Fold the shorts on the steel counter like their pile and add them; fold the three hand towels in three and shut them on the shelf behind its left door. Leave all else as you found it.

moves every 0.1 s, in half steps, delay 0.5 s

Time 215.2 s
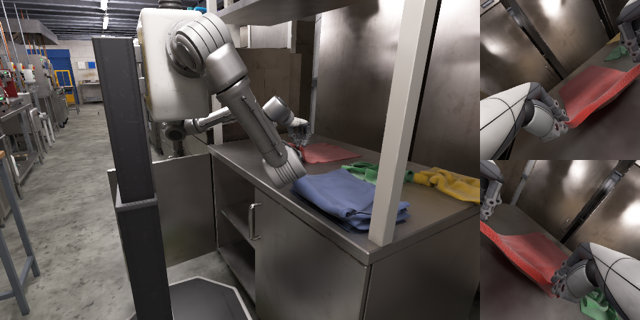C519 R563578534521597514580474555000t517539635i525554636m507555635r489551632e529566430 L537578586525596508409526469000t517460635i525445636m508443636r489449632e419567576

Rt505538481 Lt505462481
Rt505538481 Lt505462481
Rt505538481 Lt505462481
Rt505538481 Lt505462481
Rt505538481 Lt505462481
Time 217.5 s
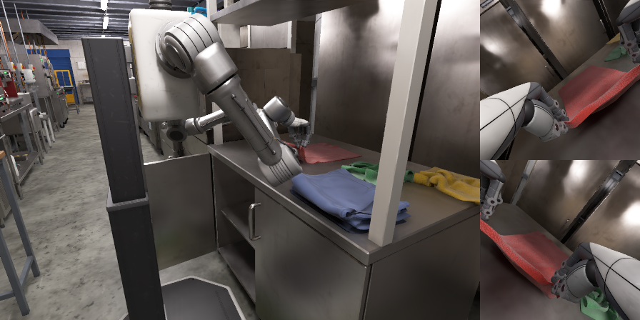C519 R563578534521597514579475555000t517539635i525554636m507555635r489551632e525564429 L537578586525597508409526469000t517460635i525445636m508443636r489449632e420568577

R536498487500502500500t505538481 L537498490t505462481 B486507504
R534496486t505538481 L538496488501502498500t505462481 B485508504
R534498486503502499500t505538481 L538496488t505462481 B485508504
R534498487t505538481 L536496487500502500500t505462481 B485508504
R537498486500502500500t505538481 L539498486500502500500t505462481 B485508504
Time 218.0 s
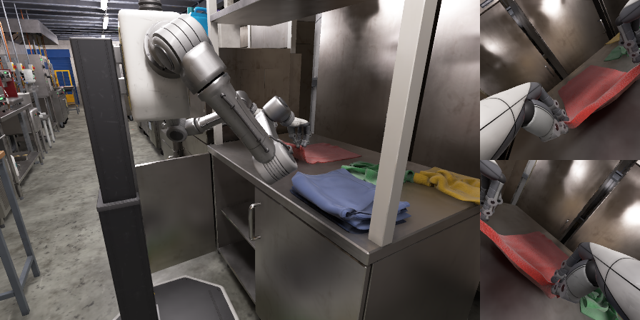C519 R563579535521597514579475555000t517539635i525554636m507555635r489551632e522562429 L537578586524597508409526469000t517460635i525445636m508443636r489449632e420568578

R537498486t505538481 L541498487t505462481 B485508504
R536498488500502500500t505538481 L540496489t505462481 B485508504
R536496488501502498500t505538481e519486493 L538498489500502500500t505462481 B485508504
R534496487501502498500t505538481 L536498488t505462481 B485508504
R535498485t505538481 L538496489501502498500t505462481 B485508504
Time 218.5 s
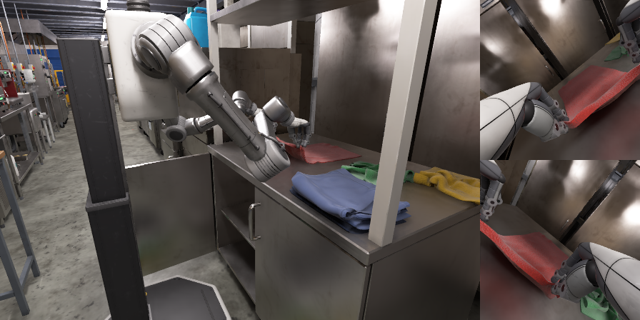C519 R563578534521597515579474555000t517539635i525554636m507555635r489551632e516560429 L537578586525597508409526469000t517460635i525445636m508443636r489449632e420568577

R533498486500502500500t505538481 L535496490501502498500t505462481 B485507504
R532498488t505538481 L536496490t505462481 B486507504
R532498488t505538481 L534498489t505462481 B487507504
R532498489t505538481 L533498491500502500500t505462481 B487507503
R531498490500502500500t505538481 L531498490t505462481 B487506503
